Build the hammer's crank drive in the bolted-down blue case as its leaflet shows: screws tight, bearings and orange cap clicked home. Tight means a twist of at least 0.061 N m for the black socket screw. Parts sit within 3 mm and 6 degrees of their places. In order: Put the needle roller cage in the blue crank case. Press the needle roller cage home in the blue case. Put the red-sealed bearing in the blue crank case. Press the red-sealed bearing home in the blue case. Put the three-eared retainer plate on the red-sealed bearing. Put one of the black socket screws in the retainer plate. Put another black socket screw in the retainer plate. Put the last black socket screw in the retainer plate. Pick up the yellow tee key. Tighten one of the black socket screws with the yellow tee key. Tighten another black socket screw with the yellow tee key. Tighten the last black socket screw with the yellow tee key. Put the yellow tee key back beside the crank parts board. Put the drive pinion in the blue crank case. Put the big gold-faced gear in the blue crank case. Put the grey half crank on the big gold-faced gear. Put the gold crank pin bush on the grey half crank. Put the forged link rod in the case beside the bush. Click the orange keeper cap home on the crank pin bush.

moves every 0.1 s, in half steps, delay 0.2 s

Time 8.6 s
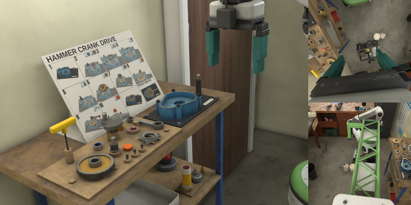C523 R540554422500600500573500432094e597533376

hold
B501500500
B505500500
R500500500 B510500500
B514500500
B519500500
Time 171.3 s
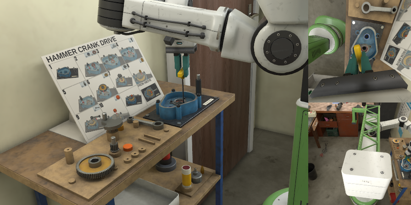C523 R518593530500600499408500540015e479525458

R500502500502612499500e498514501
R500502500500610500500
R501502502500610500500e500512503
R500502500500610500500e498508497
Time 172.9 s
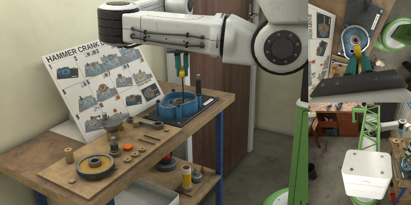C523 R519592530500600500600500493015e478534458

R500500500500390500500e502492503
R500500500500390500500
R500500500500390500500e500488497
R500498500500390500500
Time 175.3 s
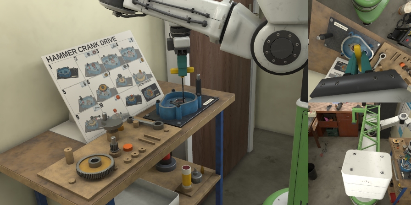C523 R519592530500600500512500401015e482515458

R500506500500476500500
R500506500
R502506499
R500504500
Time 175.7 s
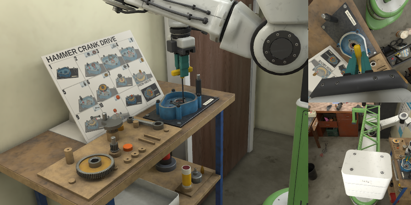C523 R518593530500600500549500413015e483513458

hold
hold
R500502500502546499500e497506500
R500502500502592499500
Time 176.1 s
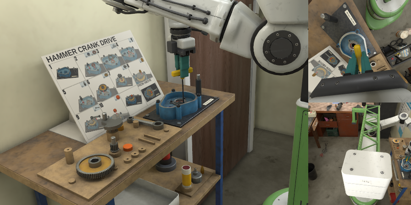C523 R519593530500600500549500413015e483513458

R500502500500610500500e492524499
R500502500500610500500
R500502500500612500500e493520497
R500502500502612499500
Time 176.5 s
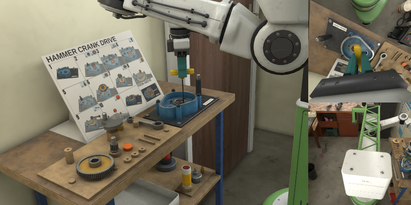C523 R519593530500600500488500401015e482516458

R500502500500612500500e494520499
R501502502500612500500
R501502502500612500500e496518501
R500502500502612499500
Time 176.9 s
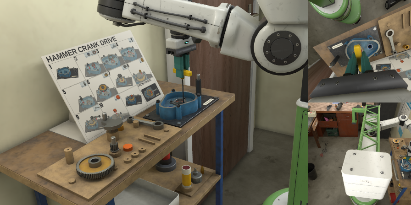C523 R519593530500600500419500441015e480520458

R500502500502612499500e496516498
R500502500500612500500
R501502502500612500500e497512500
R500502500502612499500
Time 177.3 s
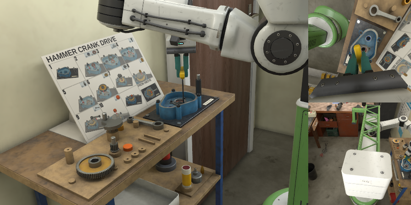C523 R518593530500600500402500519015e479524458

R500502500502612499500e496516498
R501502502500612500500
R501502502500610500500e498514501
R500502500502610499500
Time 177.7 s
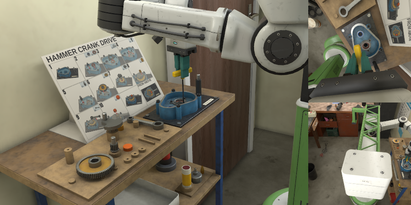C523 R518593530500600500448500585015e479527458

R500502500502612499500e496510495
R500502500500612500500
R501502502500612500500e498510497
R500502500502610499500
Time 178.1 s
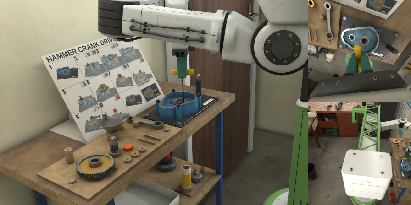C523 R518593530499600500528500596015e479529458

R500502500502610499500e498512497
R500502500500612500500
R501502502500612500500e500510503
R500502500500604500500
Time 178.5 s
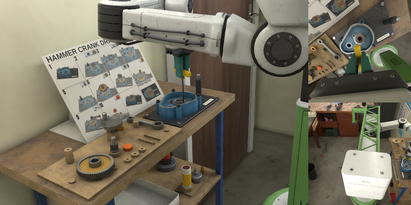C523 R518593530500600500589500545015e478531458

R500496500502564499500
R500490500502516499500
R501488502500458500500e502482499
R501494502500414500500e503480500
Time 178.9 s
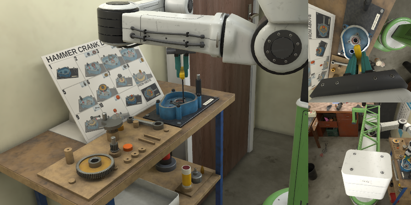C523 R518593530500600501599500488015e478533458

R500500500500394500500
R499498498500390500500e501492502
R500498500500390500500
R500500500500390500500e502490503
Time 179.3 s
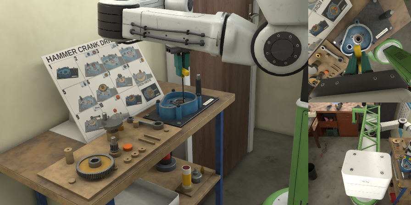C523 R519592530500600501592500539015e478531458

R500502500500388500500e503484500
R500498500500388500500
R500498500500390500500e502488499
R500498500500390500500
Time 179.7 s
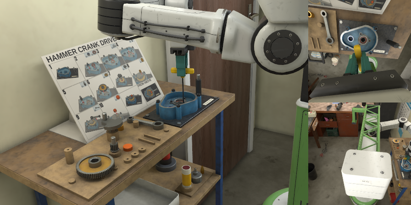C523 R518592530499600500524500597015e479528458

R500500500500390500500e502486499
R500500500500390500500
R500498500500390500500e503486500
R500500500500390500500
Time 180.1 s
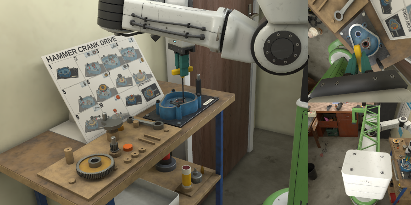C523 R518592530499600500445500584015e479526458

R502500499500388500500e504486502
R502500499500388500500e504478499
R500498500500390500500
R500498500502390499500e503484498
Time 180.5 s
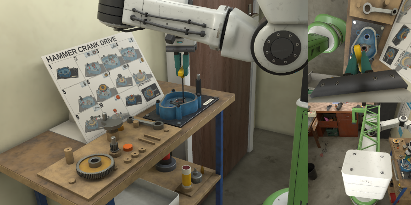C523 R519592530500600500401500516015e480523458

R500498500502390499500
R500500500500390500500e506480501
R500500500499390498500
R501498502500390500500e507474500
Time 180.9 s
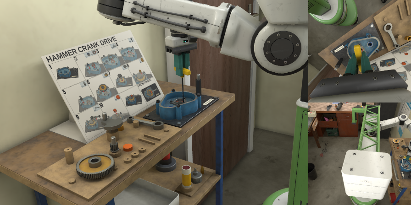C523 R518592530500600500421500439015e480519458

R500500500500388500500
R500498500500390500500e508476501
R500500500500390500500
R503500500500398500500e499502498
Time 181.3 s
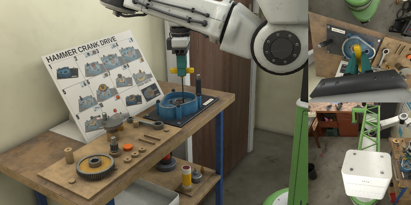C523 R518592530500600500492500400015e482515458

R502502499500434500500
R499506498
R500506500
R500508500
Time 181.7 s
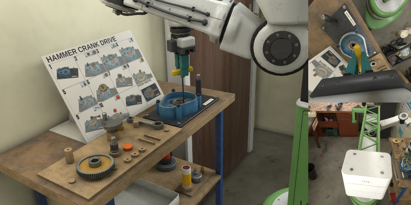C523 R519592530500600500549500413015e482514458

hold
hold
R500502500500546500500
R500502500500590500500
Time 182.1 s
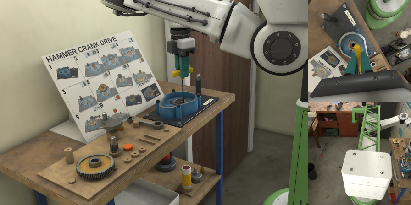C523 R519593530500600500549500413015e482514458

R500502500500608500500e492524499
R500502500502612499500
R500502500500614500500e494518499
R500502500500612500500
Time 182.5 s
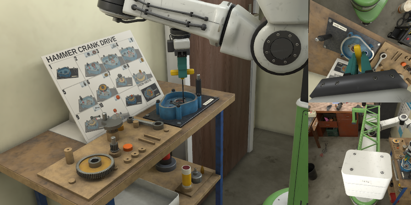C523 R519593530500600500489500401015e481518458

R500502500500612500500e497520502
R498502501500612500500e496514498
R498502501500612500500
R500502500500612500500e495516496
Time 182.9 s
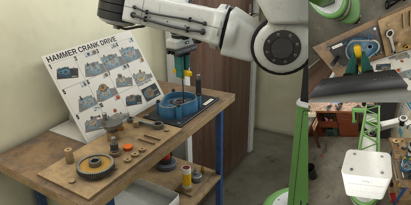C523 R519593530500600500419500441015e480522458

R500502500502612499500
R500502500502612499500e497516500
R501502502500612500500
R501502502500612500500e497512500
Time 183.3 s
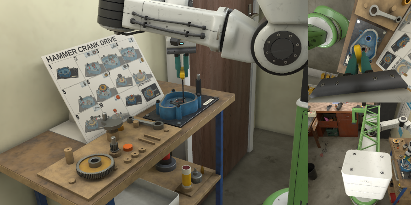C523 R519593530500600500400500509015e479525458

R500502500502612499500
R500502500500612497500e497516500
R501502502500612500500
R501502502500612500500e498508497
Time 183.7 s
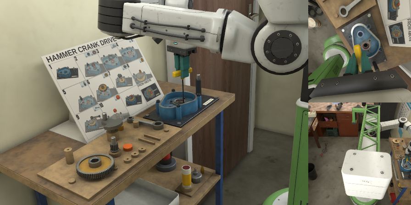C523 R518593530499600500447500585015e479528458

R500502500502612499500
R500502500500612497500e496510495
R500502500502612499500
R500502500500612500500e498514501
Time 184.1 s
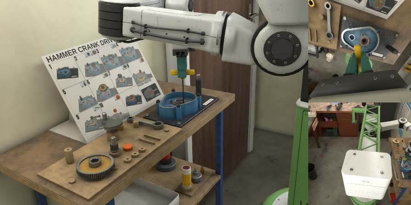C523 R518593530499600500527500596015e479530458

R501502502500612500500e500512503
R500502500500610500500
R500502500502610499500e499510498
R500502500500604497500
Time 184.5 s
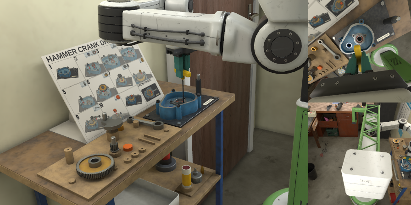C523 R519593530499600500589501545015e478532458

R500496500500564500500
R500490500500516500500
R500488500500458500500e500484497
R500494500500414500500e500482497
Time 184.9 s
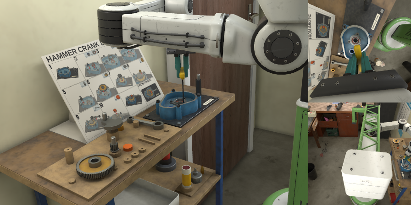C523 R519593530500600500599500488015e478534458

R500498500500394500500
R500498500500390500500e502492503
R500500500500390500500
R500500500500390500500e502488499
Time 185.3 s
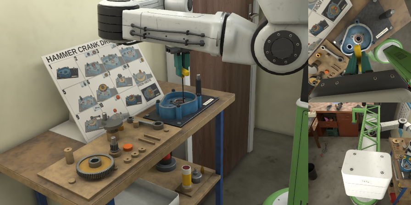C523 R518592530500600500588500548015e478532458

R500500500500388500500
R500498500500388500500e502490503
R501498502500390500500
R500500500500390500500e502484499
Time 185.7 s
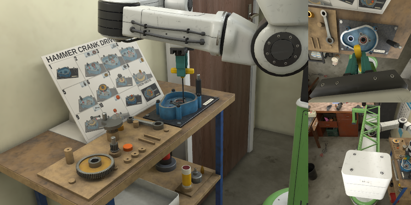C523 R518592530500600500524500597015e478530458

R500500500500390500500
R500498500500390500500e503486500
R502500499500390500500
R502500499500390500500e503486500
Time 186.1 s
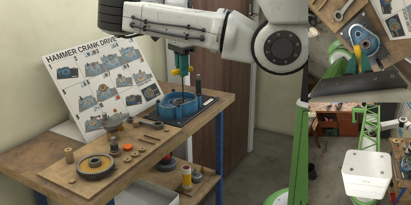C523 R518592530500600500454500589015e479527458

R500498500500390500500
R500498500500388500500e504486502
R500500500499388498500e504484502
R500500500499390498500
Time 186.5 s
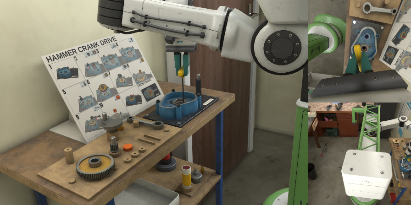C523 R519592530500600500401500517015e479524458

R500500500500390500500e504482499
R500500500500390500500
R500498500500390500500e507480503
R500498500500388500500
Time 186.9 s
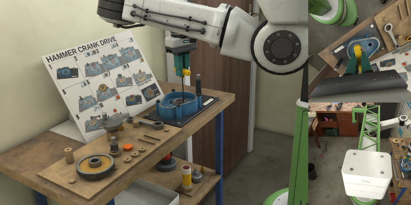C523 R518592530500600500421500439015e480521458

R502498499500390500500e507474500
R500500500500390500500
R501498502500390500500
R500500500500396500500e508478501
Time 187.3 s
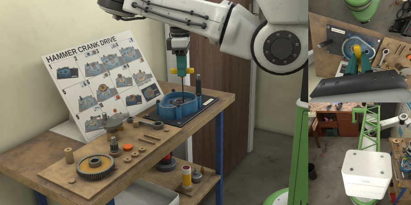C523 R518592530500600500491500400015e481517458

R502502499500436500500
R500506500500476500500
R500508500
R500506500
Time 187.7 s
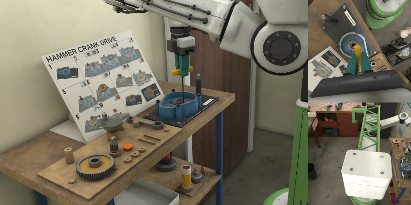C523 R519592530500600500549500413015e483513458

hold
R500502500
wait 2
R500502500500546500500
R500502500500592500500e492522499
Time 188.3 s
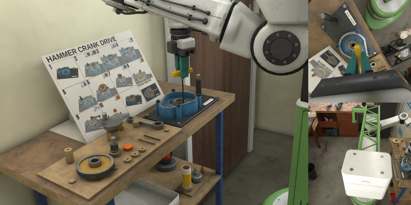C523 R518593530500600500549500413015e483513459

R500502500502610499500
R500502500502612499500e493520497
R500502500500612500500
R501502502500612500500e494518499
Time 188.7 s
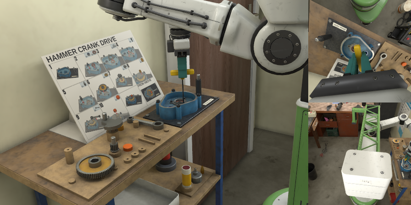C523 R519593530500600500488500401015e481517458

R500502500502612499500
R500502500502612499500e494520499
R501502502500612500500
R501502502500612500500e498520504
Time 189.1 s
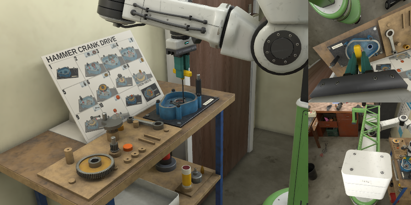C523 R519593530500600500426500433015e480521458

R500502500502610499500e496516498
R500502500502610499500
R500502500502610499500e497516500
R501502502500610500500
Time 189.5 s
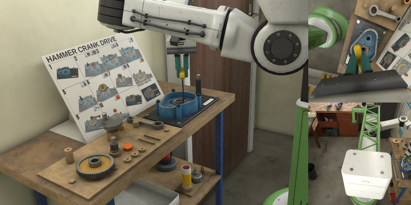C523 R518593530500600499402500520015e480524458

R501502502500610500500e497514500
R500502500502612499500
R500502500500612497500e495510494
R500502500502610499500
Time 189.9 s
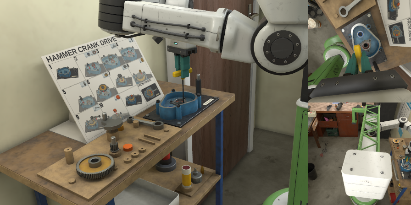C523 R519593530499600499448500585015e479527458

R501502502500610500500e498514501
R501502502500610500500e498514501
R500502500502610499500e498508497
R500502500502612499500
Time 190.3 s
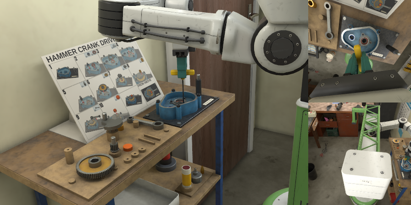C523 R518593530499600500517500598015e479530458

R500502500500612500500e498510497
R501502502500610500500
R500502500500610500500e498508497
R500502500502604499500
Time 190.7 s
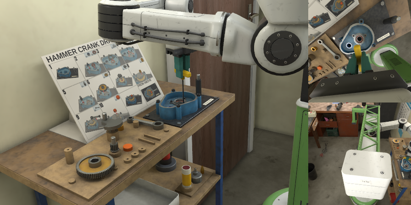C523 R519594530499600500589501545015e478531458

R500500500500458500500
hold
hold
hold
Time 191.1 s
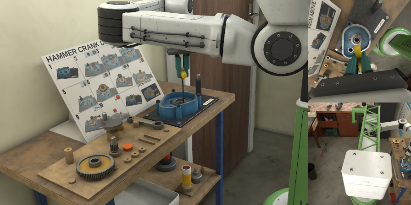C523 R519593530500600500598500521015e478533458

hold
R500500500500512500500e501496502
R500498500500524500500
R500484500500520500500
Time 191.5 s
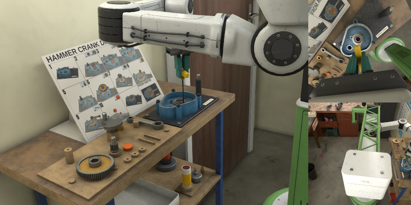C523 R519593530499600500595500533015e478533458

R499470498500504500500
R490458490500486500500
R479456481500472500500e493468473
R466462470500464500500e488470459
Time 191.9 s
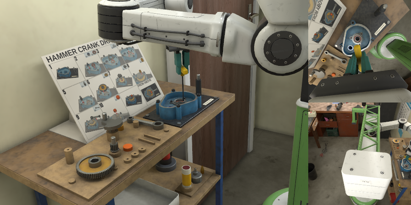C523 R518589529500600500597500524015e478531458

R456476460500462500500e483478446
R449486453500462500500
R448492452498462501500
R449496453498460501500
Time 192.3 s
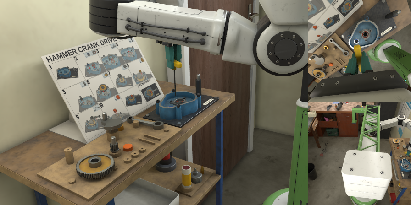C523 R510582522500600500587500549015e476526449

R449498453500460500500
R449500453500462500500e489496437
R449500453499462498500e493492439
R449500453499462498500e495494442
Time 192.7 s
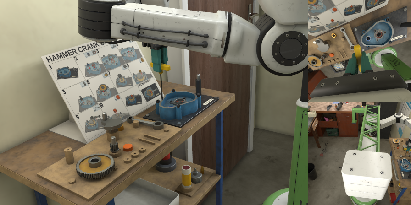C523 R499582512499600500569500572015e472525436

R446500453500460500500e495498439
R448500452498460501500e498498442
R449500453498462501500e500498446
R449500453500462500500e503494446
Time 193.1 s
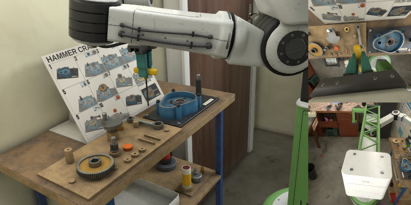C523 R487582502500600500545500589015e471524423

R447500454500462500500
R449500453500460500500
R449500453500460500500
R448498452500462500500
